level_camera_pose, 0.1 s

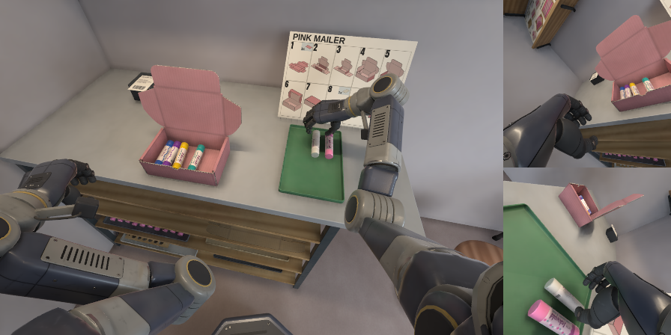R 222 493 570, 2 94 35, -97 -6 22, 42, tips 15 18 124, 22 75 126, 4 75 125, -13 75 121, -27 78 109. L -344 394 270, -10 93 36, 24 38 -89, 29, tips 15 -25 124, 21 -69 125, 4 -68 125, -12 -69 122, -27 -71 109. Base. Head -6 50. Camera 1416, 0 77 64, 100 0 0
R556623393502594535403494522042t500500500i500500500m500500500r500500500l500500500 L414598317490593536524538411029t500500500i500500500m500500500r500500500l500500500 B500500500 E500500

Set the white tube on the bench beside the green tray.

R556629392502594535403494522042m500500501
